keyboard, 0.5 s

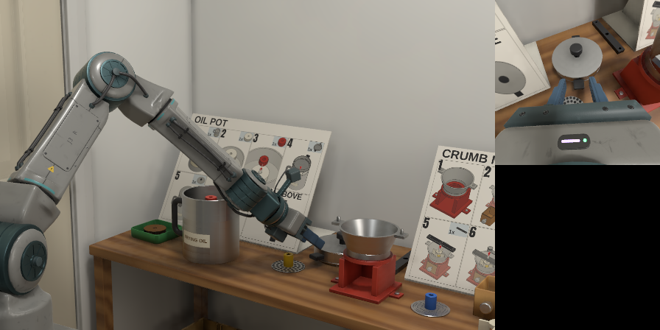R 142 556 1590, 64 63 44, 57 0 -82, 44. Camera 618, 0 24 97, 100 -1 0

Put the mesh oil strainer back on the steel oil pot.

> d9 f36 w6 e1
